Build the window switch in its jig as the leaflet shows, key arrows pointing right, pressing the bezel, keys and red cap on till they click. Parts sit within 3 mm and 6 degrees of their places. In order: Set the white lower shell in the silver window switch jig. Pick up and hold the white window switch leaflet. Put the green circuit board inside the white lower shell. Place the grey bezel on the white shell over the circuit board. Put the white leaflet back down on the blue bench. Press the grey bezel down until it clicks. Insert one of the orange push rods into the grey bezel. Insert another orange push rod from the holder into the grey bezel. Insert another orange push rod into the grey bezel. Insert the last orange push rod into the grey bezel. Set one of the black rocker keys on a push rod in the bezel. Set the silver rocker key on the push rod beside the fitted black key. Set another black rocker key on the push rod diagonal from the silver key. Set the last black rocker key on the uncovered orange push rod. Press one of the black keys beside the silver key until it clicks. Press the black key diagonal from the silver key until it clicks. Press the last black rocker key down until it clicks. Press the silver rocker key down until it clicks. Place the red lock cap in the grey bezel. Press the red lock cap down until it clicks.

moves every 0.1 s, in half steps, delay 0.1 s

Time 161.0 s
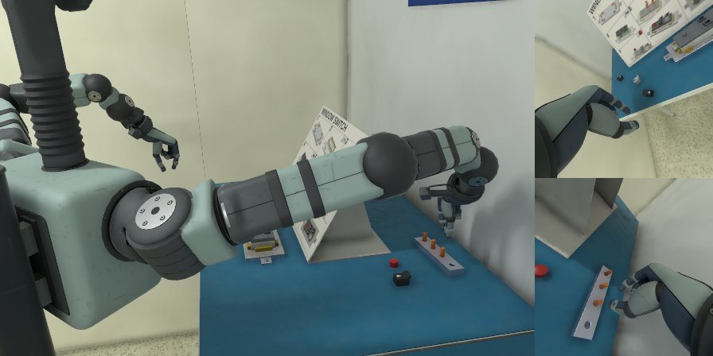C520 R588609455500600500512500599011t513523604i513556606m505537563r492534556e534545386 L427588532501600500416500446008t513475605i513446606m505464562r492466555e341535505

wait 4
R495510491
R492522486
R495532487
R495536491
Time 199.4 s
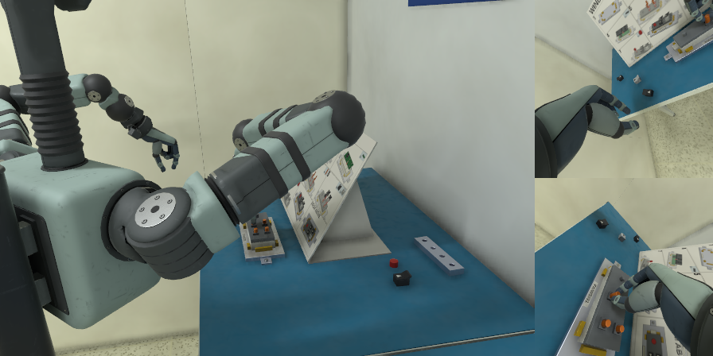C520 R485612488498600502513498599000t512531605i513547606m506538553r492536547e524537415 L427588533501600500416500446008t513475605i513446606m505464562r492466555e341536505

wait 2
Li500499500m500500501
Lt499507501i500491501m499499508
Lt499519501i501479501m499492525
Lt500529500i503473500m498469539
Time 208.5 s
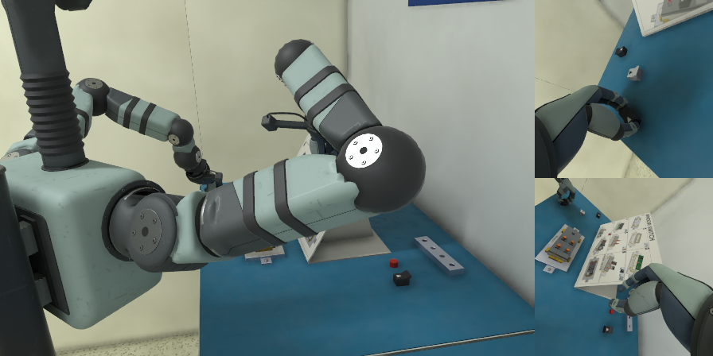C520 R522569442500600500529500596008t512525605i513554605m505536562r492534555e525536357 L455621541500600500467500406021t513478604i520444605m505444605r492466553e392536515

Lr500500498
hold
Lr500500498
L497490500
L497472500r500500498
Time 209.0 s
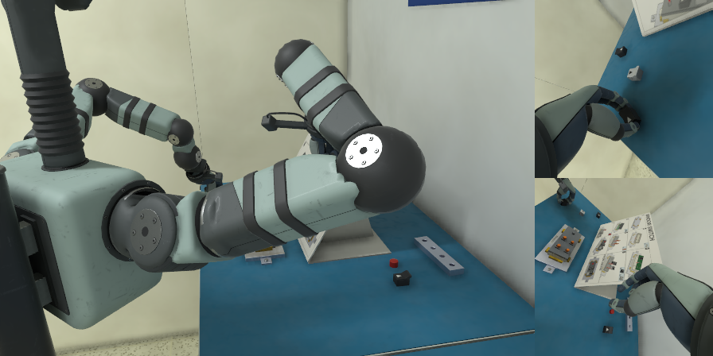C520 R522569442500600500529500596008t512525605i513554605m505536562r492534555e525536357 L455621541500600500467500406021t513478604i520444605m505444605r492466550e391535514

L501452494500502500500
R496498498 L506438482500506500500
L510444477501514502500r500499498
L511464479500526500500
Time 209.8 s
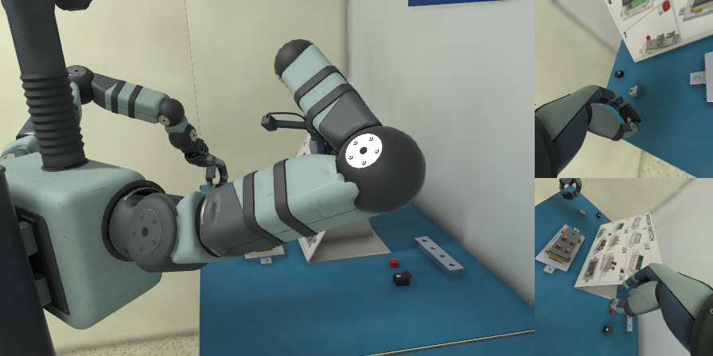C520 R522569442500600500529500596008t512525605i513554605m505536562r492534555e525536357 L459607535499600501444500417021t513478604i520444605m505444605r492465547e385528512

L515496471500538500500
L517498469500538500500
L517498469499536498500
L515498468499536498500
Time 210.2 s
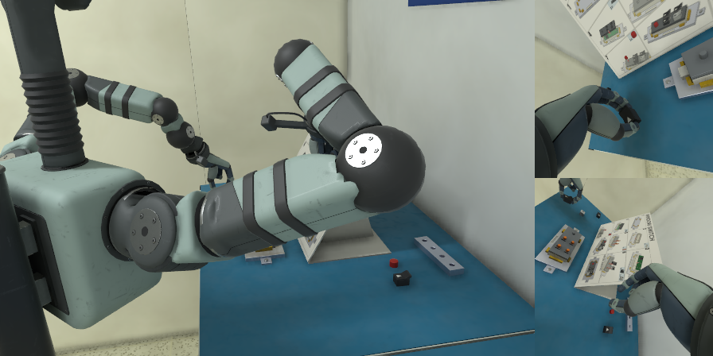C520 R522569442500600500529500596008t512525605i513554605m505536562r492534555e525536357 L463606528500600500421500439021t513478604i520444605m505444605r492464547e381530513

L514498469500536500500
L515498471500536500500
L517498469499538498500
L517498469499538498500
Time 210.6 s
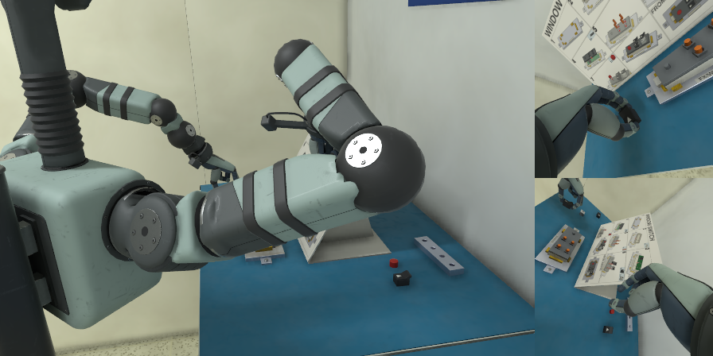C520 R522569442500600500529500596008t512525605i513554605m505536562r492534555e525536357 L467606521500600500407500463021t513478604i520444605m505444605r492464547e380531514

L515498471500536500500
L515498471500536500500
L515498468499536498500
L515498468499536498500e515510503
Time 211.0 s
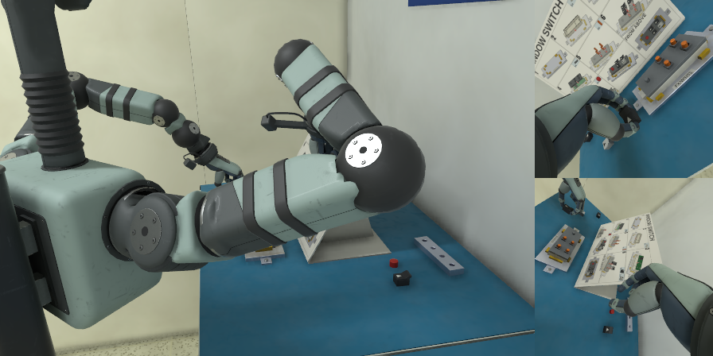C520 R522569442500600500529500596008t512525605i513554605m505536562r492534555e525536357 L471606514500600500400500490021t513478604i520444605m505444605r492464547e382532514

L517498469500536500500e520510502
L517498469500538500500
L515498471500538500500
L517498469500536500500
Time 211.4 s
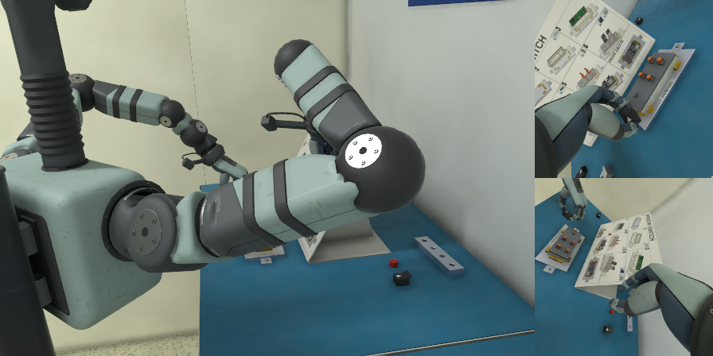C520 R522569442500600500529500596008t512525605i513554605m505536562r492534555e525536357 L475605508500600500402500519021t513478604i520444605m505444605r492464547e386533514

L515498468500536500500
L514498469499536498500
L515498471499536498500
L515498471500536500500
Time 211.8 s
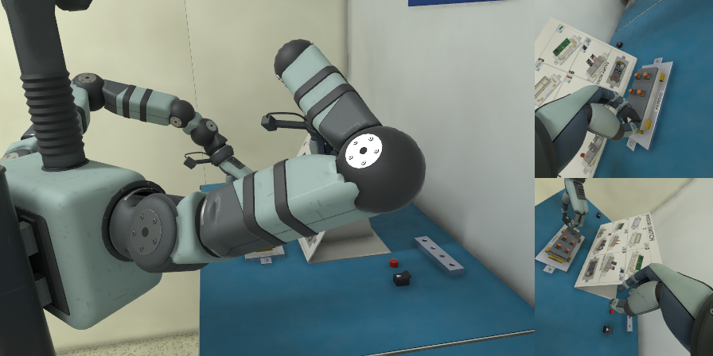C520 R522569442500600500529500596008t512525605i513554605m505536562r492534555e525536357 L478605502500600500409500542021t513478604i520444605m505444605r492464547e391533513

L515498471500536500500
L517498469500538500500
L517498469500538500500
L514498469499536498500
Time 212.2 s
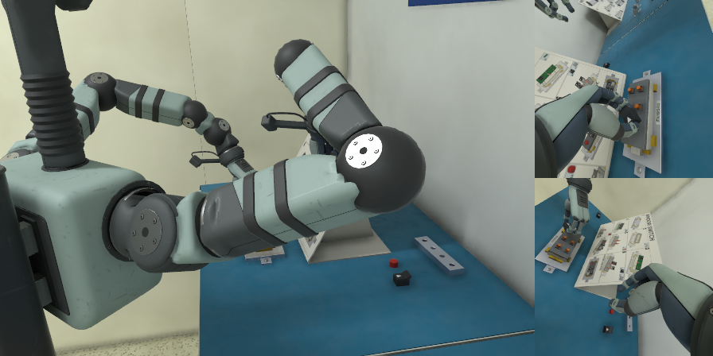C520 R522569442500600500529500596008t512525605i513554605m505536562r492534555e525536357 L483605496500600500424500566021t513478604i520444605m505444605r492464547e399532511

L514498469499536498500
L515498471500536500500t502486496m499508497r500499499
L515498471500536500500
L515498471500536500500
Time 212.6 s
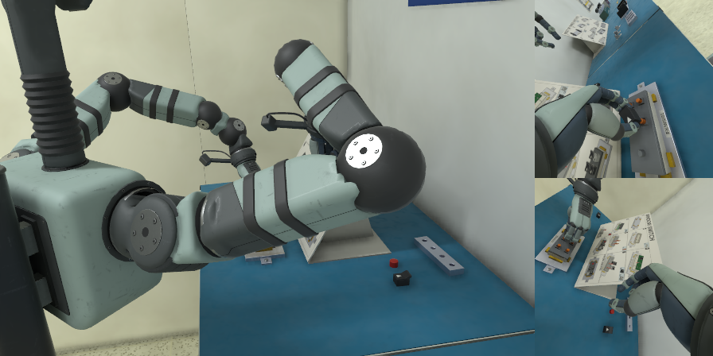C520 R522569442500600500529500596008t512525605i513554605m505536562r492534555e525536357 L487605488500600500449500586021t513478604i520444605m505444605r492464547e411533505

L515498471502536499500
L513498472502534499500
L510498474500530500500
L508498478500526500500
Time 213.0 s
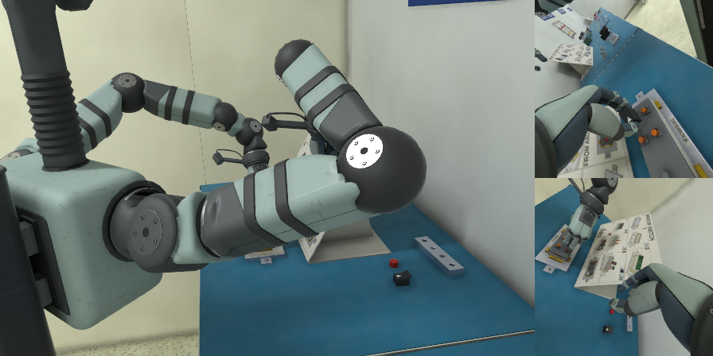C520 R522569442500600500529500596008t512525605i513554605m505536562r492534555e525536357 L490605483500600500470500595021t513478604i520444605m505444605r492463546e418533501

L508498484499520498500
L504498489500514500500
L501500494500508500500
hold
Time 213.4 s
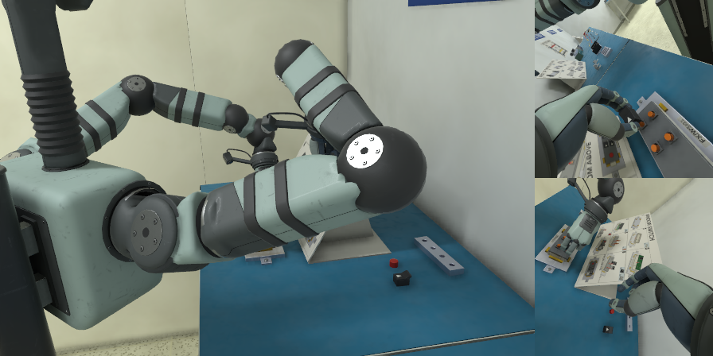C520 R522569442500600500529500596008t512525605i513554605m505536562r492534555e525536357 L493605479500600500487500599021t513478604i520444605m505444605r492463546e424534496

L496498498
Lt500486496m500507497
L497498500
hold
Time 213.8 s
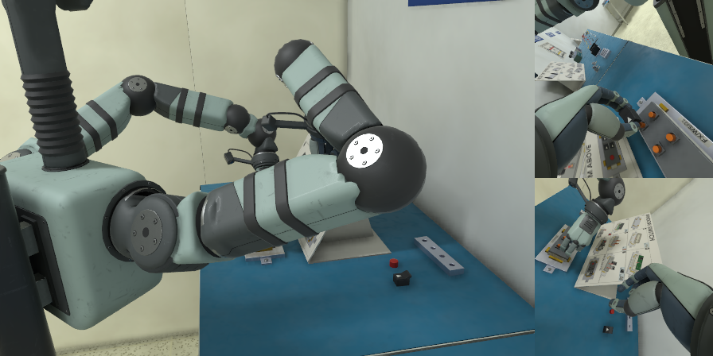C520 R522569442500600500529500596008t512525605i513554605m505536562r492534555e525536357 L493605478500600500487500599021t513478604i520444605m505445605r492463546e424534496

hold
hold
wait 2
L496500501
L497502505
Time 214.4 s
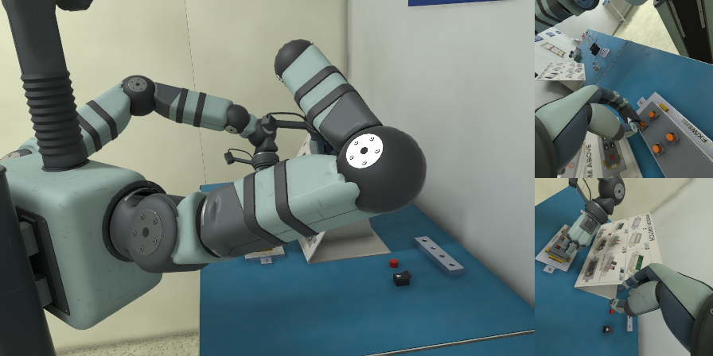C520 R522569442500600500529500596008t512525605i513554605m505536562r492534555e525536357 L493605479500600500487500599021t513478604i520444605m505445605r492463546e424534496

L498506507
R497498500 L499506508502500499500
L498506507
L497508502
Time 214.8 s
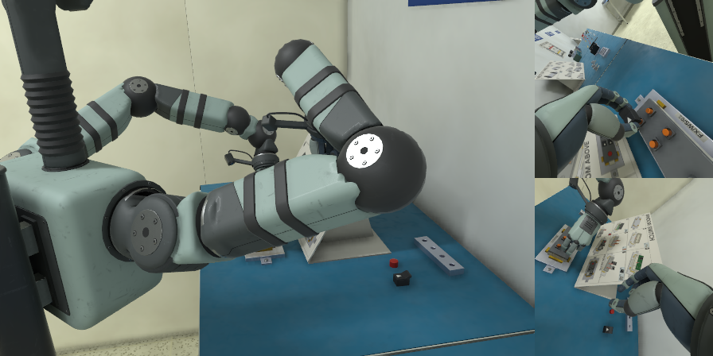C520 R522569442500600500529500596008t512525605i513554605m505536562r492534555e525536357 L493606480501600500487500599021t513478604i520444605m505445605r492463546e425535496

L497510500
L496510498
L497510500
L497510500
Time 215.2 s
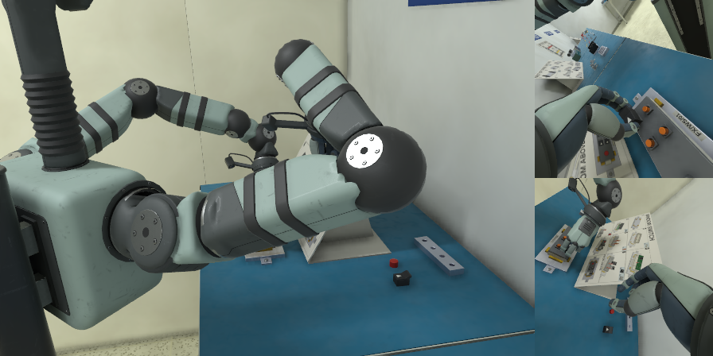C520 R522569442500600500529500596008t512525605i513554605m505536562r492534555e525536357 L493609480500600500487500599021t513478604i520444605m505445605r492463546e425536496

L497510500
L496510498
L496508498
L497504500
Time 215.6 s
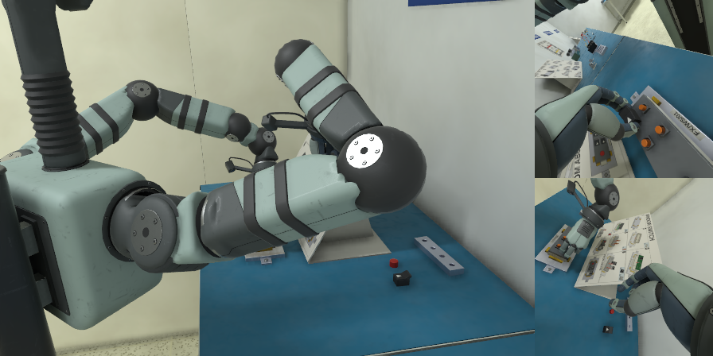C520 R522569442500600500529500596008t512525605i513554605m505536562r492534555e525536357 L493611480501600500487500599021t513478604i520444605m505445605r492463546e426537497

hold
hold
Lt500487497i500507499m500506498
Lt500494499i500503500m500503499
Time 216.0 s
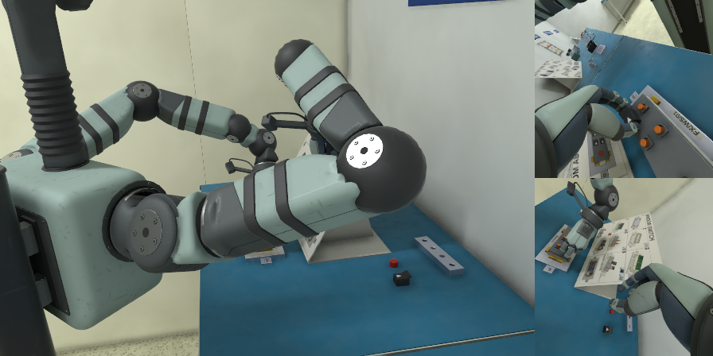C520 R522569442500600500529500596008t512525605i513554605m505536562r492534555e525536357 L493611480501600500487500599021t513478604i520444605m505445605r492463546e426537497

Lt501500500i499500500m500501500
Lt500501500i499499500m500499500
hold
Lt500501500i500499500m500499500
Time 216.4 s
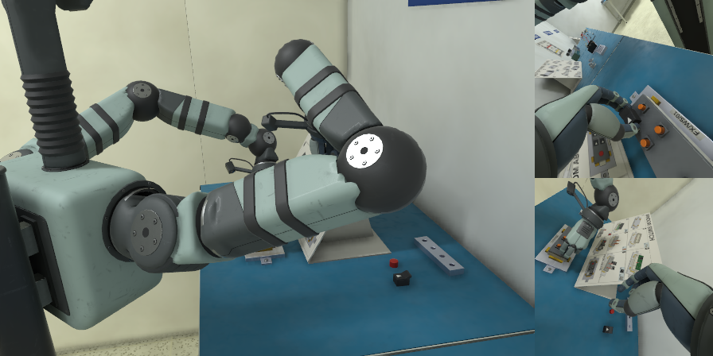C520 R522569442500600500529500596008t512525605i513554605m505536562r492534555e525536357 L493611480501600500487500599025t513481605i519443606m505443605r492463546e426537497

Li500498500m500498500
Lt500505500i500494500m500494500r500500501
Lr500501504
Lr500503505
Lr500502506
Lr500501505
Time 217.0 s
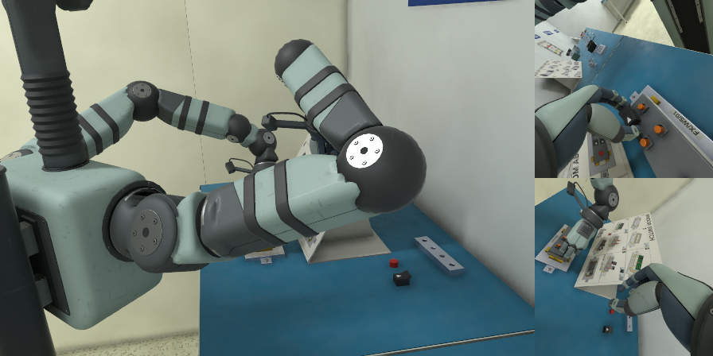C520 R522569442500600500529500596008t512525605i513554605m505536562r492534555e525536357 L493611480501600500487500599035t513485605i519437606m505437605r492466551e426537497

hold
L497488500r500500502
L497470500t500499500
L488460504500498500500t500503500i501496500m500496500
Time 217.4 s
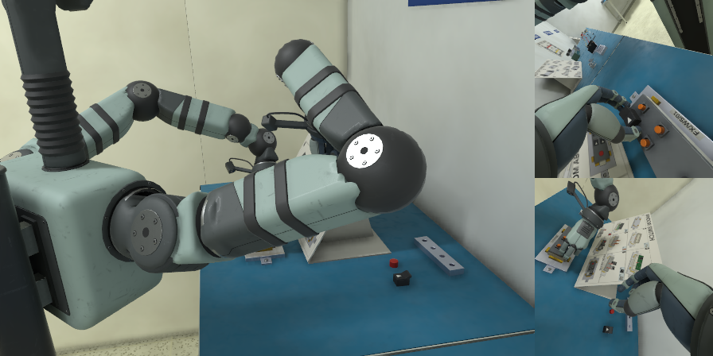C520 R522569442500600500529500596008t512525605i513554605m505536562r492534555e525536357 L493611480501600500487500599036t513485605i519437606m505437605r492466555e426537496

L471462512500494500500t500505500i501494500m500494500
L447476526500488500500e448478531
L422494540500484500500e426482545
L407504547500482500500
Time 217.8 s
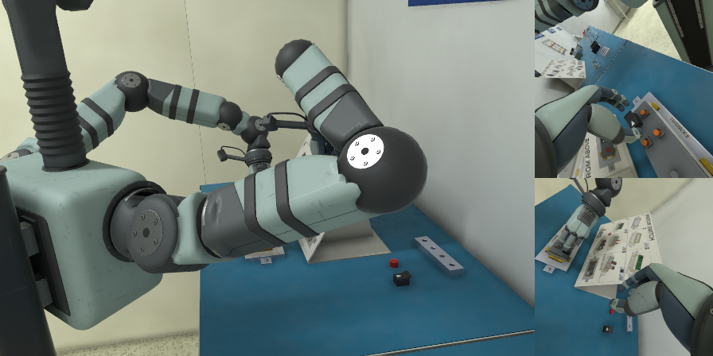C520 R522569442500600500529500596008t512525605i513554605m505536562r492534555e525536357 L487604483500600500482500598044t512489605i520432606m505432605r492466555e418531500

L401506549500480500500
L401504549500478500500
L401506549500478500500
L401506549500480500500
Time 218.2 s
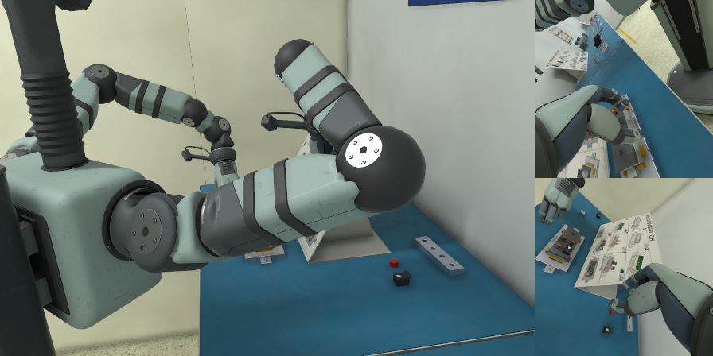C520 R522569442500600500529500596008t512525605i513554605m505536562r492534555e525536357 L467605494501600500467500595046t512490605i520431606m505431605r492466555e397527509

L403506551498480501500e406502513
L403506551500480503500e408506509
L403506551501480502500
L403504551500480500500
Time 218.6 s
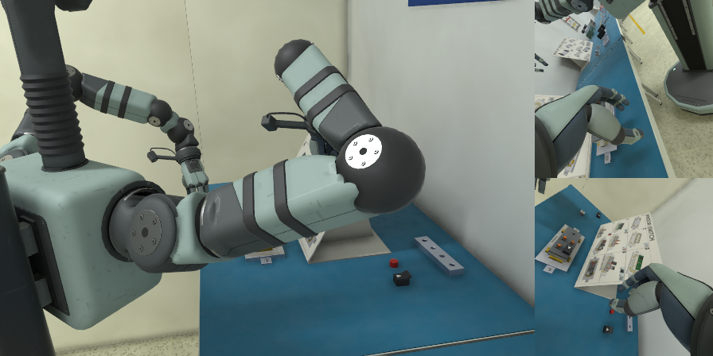C520 R522568442500600500529500596008t512525605i513554605m505536562r492534555e525536357 L445607505500600500453500588046t512490605i520431606m505431605r492466555e375527512

L401506549500478500500
L403506548501478502500
L404506549501480502500
L403506551501480502500
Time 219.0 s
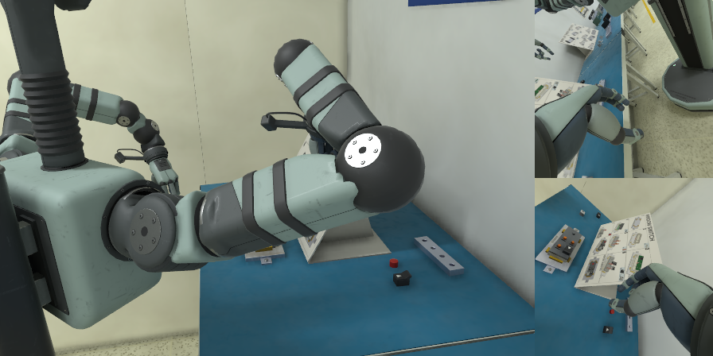C520 R521568442500600500529500596008t512525605i513554605m505536562r492534555e525536357 L424608516501600500439500579046t512490605i520431606m505431605r492466555e356528509

L403504551500480500500e441516480
L403504551500480500500e447518481
L404506549500478503500
L406506548500478503500
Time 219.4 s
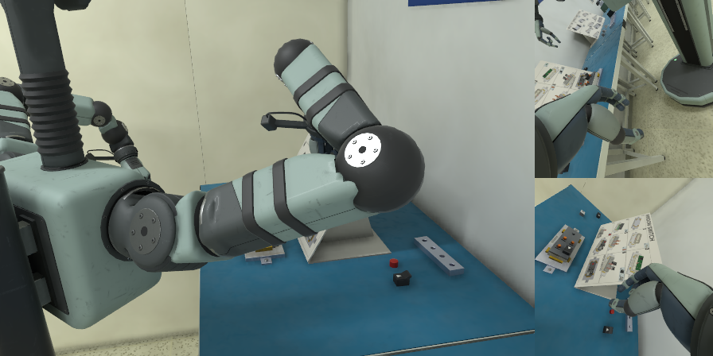C520 R521568442500600500529500596008t512525605i513554605m505536562r492534555e525536357 L403610527501600500428501569046t512490605i520431606m505431605r492466555e342532504

L409504546501480502500
L420504540501484502500
L433502535501486502500
L448502525501490502500
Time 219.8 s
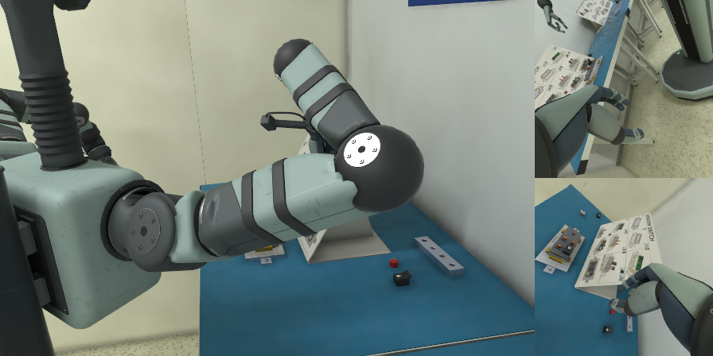C520 R521568442500600500529500596008t512525605i513554605m505536562r492534555e525536357 L383611537501600500418501558046t512490605i520431606m505431605r492466555e336533500

L464500516500492500500
L481500508
hold
L499498498501500502500
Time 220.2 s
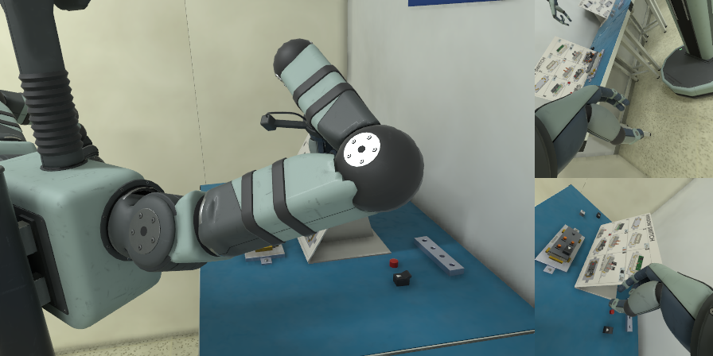C520 R521568442500600500529500596008t512525605i513554605m505536562r492534555e525536357 L375612542501600499415501552046t512490605i520431606m505431605r492466555e335533500

hold
hold
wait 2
L502500496
hold
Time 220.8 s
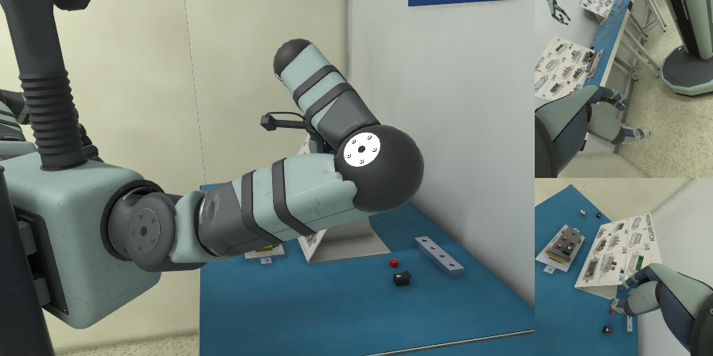C520 R521568442500600500529500596008t512525605i513554605m505536562r492534555e525536357 L375612542500600500415500552046t512490605i520431606m505431605r492466555e335533500

hold
L500498497
B500501497
B501503489
B502506477
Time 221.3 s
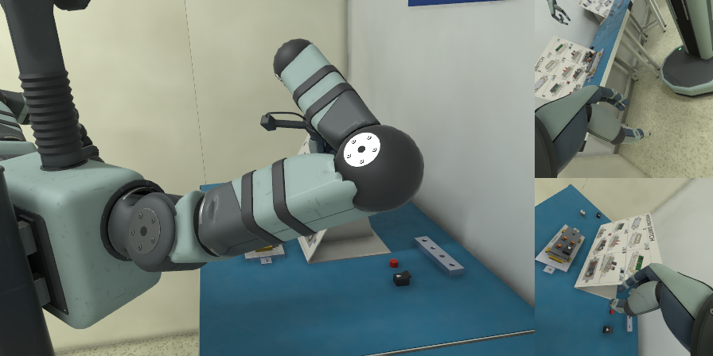C520 R521568442500600500530500595008t512525605i513554605m505536562r492534555e524536356 L376612542500600500415500553046t512490605i520431606m505431605r492466555e336533501

B502509465
B503511455
B504513446
B504515438
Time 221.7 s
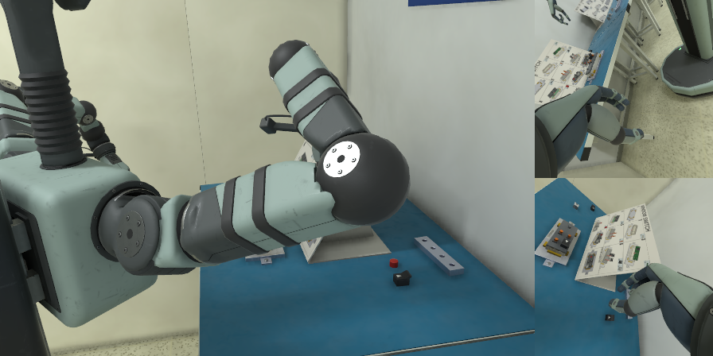C520 R523568434500600500539500592008t512525605i513554605m505536562r492534555e518536349 L387612547500600500420500561046t512490605i520431606m505431605r492466555e343533510

B505517432
B506518428
B506519424
B505519423
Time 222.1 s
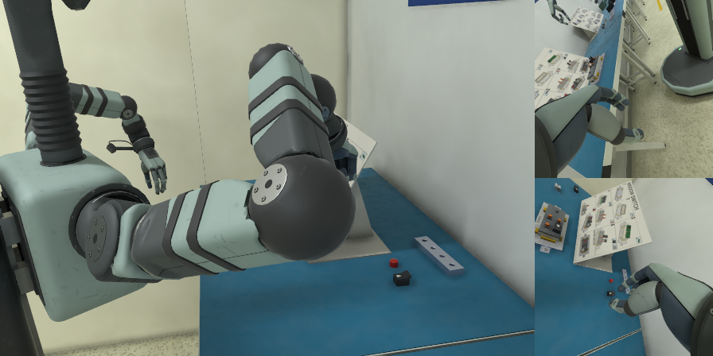C520 R522568416500600500557500582008t512525605i513554605m505536562r492534555e501536334 L413612555500600500434500575046t512490605i520431606m505431605r492466555e362533527

B506519423
B506519426
B505518429
B504516435
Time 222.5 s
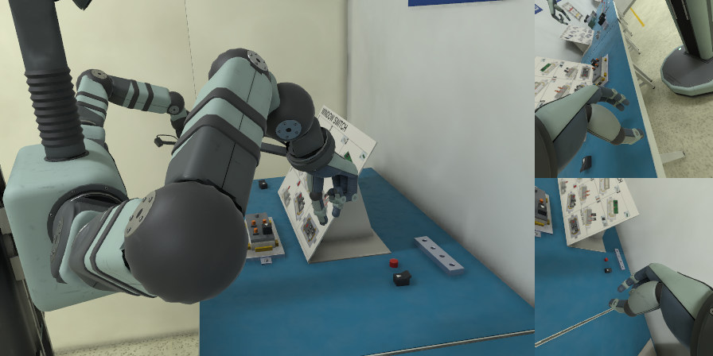C520 R517568395500600500576500565008t512525605i513554605m505536562r492534555e472536320 L447612557500600500456500590046t512490605i520431606m505431605r492466555e394533545

B504514443
B504512451
B503510460
B502507471
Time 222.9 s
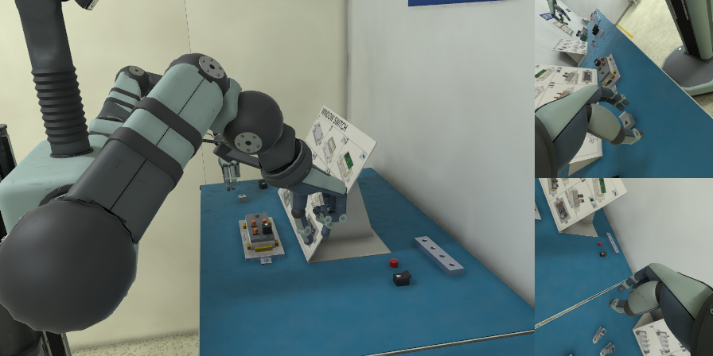C520 R511568382500600500586500551008t512525605i513554605m505536562r492534555e455536316 L469612554500600500472500596046t512490605i520431606m505431605r492466555e413533550

B501504482
hold
hold
hold
